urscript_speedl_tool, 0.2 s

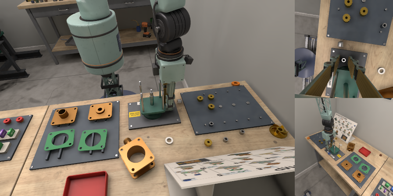R 56 532 495, 0 100 0, 12 0 -99, 34. Camera 563, -5 71 70, 100 7 0

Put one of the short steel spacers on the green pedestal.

speedl(in_tool([0.000, -0.001, 0.011, 0.00, 0.00, 0.00]), a=5)
rq_move(205)
